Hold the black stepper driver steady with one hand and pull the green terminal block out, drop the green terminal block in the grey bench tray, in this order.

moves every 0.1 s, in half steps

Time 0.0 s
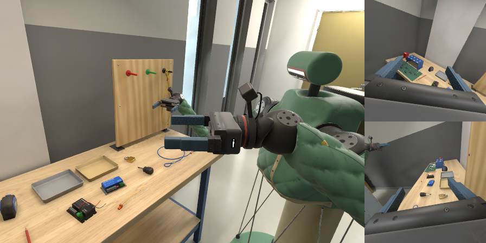C520 R476590531462507408407499538110e581678592 L495541343400507505505502600110e637579260

R502498502 L502496502
R503498492502500500500 L498498504502498498500
R508500477506502497500 L491502507503496494500
R513500461510502495500 L479508512507494487500
R515500446511502493500 L471510515509492483500
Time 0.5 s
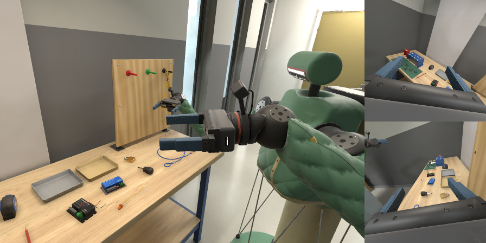C520 R477590524461513409408499539110e581677594 L491542345401514502502498600110e629583261

R517502438513504493500 L467512517508490481500
R517502438513504493500e481482510 L467512517510490481500
R517500444511504493500e476484504 L473510516509490483500
R514500457510502495500 L481506514507492487500
R512500475506502497500 L489502511505494492500
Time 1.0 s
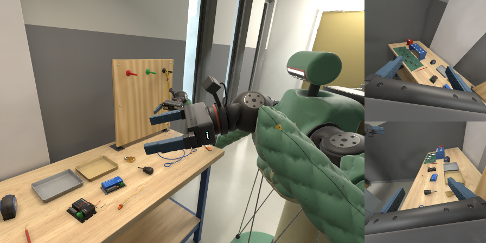C520 R481591509460525412409500542110e576672597 L484546348404528496493490599110e607591265

R507498491
hold
R502496502
hold
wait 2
R502496502 L504496502
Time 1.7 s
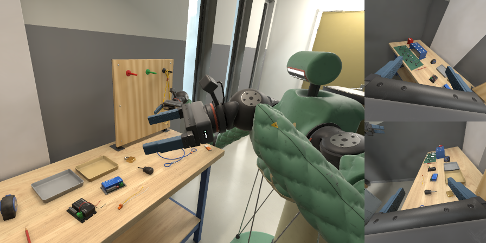C520 R481591509459525412409500542110e576671597 L483546348404529495492490599110e605591266

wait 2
L502496502
hold
R502496502 L502496502
R502490502e494492499 L502490502e494498503
R502480502e496482498 L502478502e494488503
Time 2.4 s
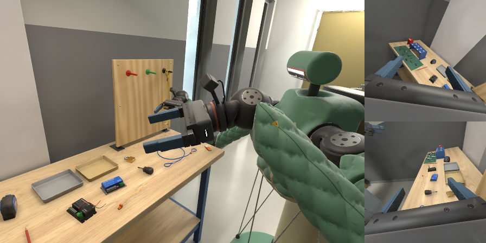C520 R481590509459525412409500542110e576671598 L483544348404529495492490599110e605591266

R502468502e496470496 L504466502e494476503
R502460502e496462496 L504458502e494468503
R502452502e492456499 L502450502e490464503
R502446502e488452499 L502446502e486462505
R502452502e492456499 L502452502e490464503
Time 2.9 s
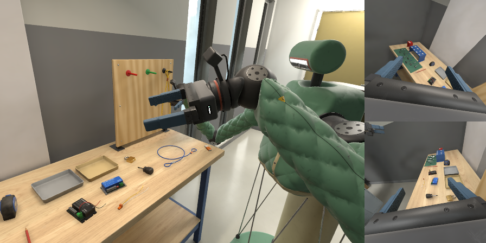C520 R481578509459525412409500542110e575660598 L483533348404529495492490599110e604580266

R502458502e496460496 L502458502e492466503
R502458502e496460496 L502456502e492464503
R502460502e496462496 L504458502e492466503
R502462502e496462496 L504458502e492468503
R502458502e494460497 L502456502e490468503
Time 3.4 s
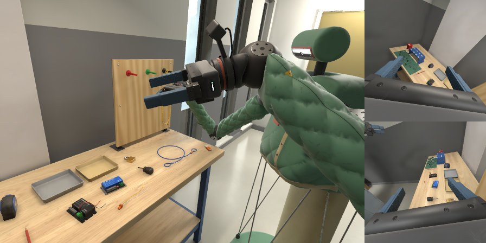C520 R481567509459525412409500542110e575650598 L484522348404529495492490599110e604570266

R502458502e496460496 L502458502e492466503
R502458502e496460496 L502458502e492466503
R502460502e497460494 L502458502e492464503
R504456502e496458496 L502454502e492464503
R504456502e494458497 L504456502e492464503
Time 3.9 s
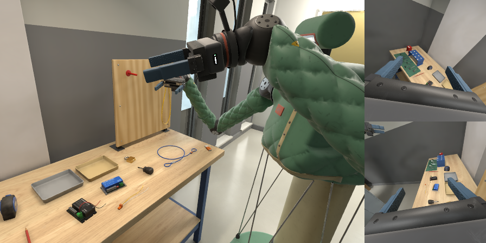C520 R481556509459525412409500542110e575639598 L483511348404529495492490599110e604559266

R502460502e494462497 L504460504e492468503
R502462502e494462497 L502460502e490468503
R502460502e496462496 L502460502e490468503
R502460502e495462494 L502460502e492468503
R502464502e497464494 L502462502e494468503
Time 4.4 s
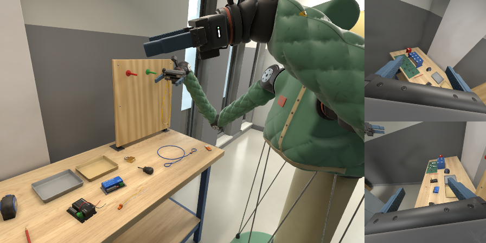C520 R481546509459525412409500542110e575628598 L483501348404529495492490599110e604549266

R502472502e503468494 L502470502e498470502
R502482502e501478494 L504480502e498482502
Re497492494
hold
L500496502
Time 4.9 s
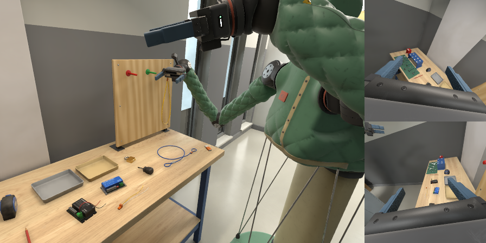C520 R481544509459525412409500542110e576624598 L483498348404529495492490599110e606544266

hold
hold
R497498490506500497500 L496504504502498496500
R488504477510502495500 L489516509505494490500
R477514462515504493500 L475532512509492483500
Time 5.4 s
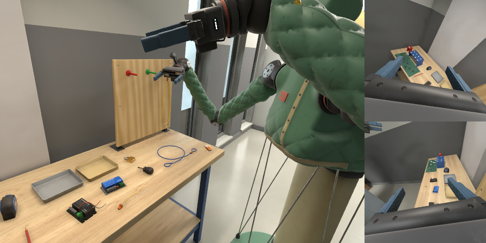C520 R479545505459531414410500543110e573622599 L481501349406534494489488599110e602545267

R470522450519504490500 L467542517512490479500
R467526443519504490500e438472483 L464550519514486475500
R466532437519506490490e437480471 L462556519514486473460
R466538433519506490500e437484463 L460562522514486473460
R464540433517504490500 L460564522512486475460
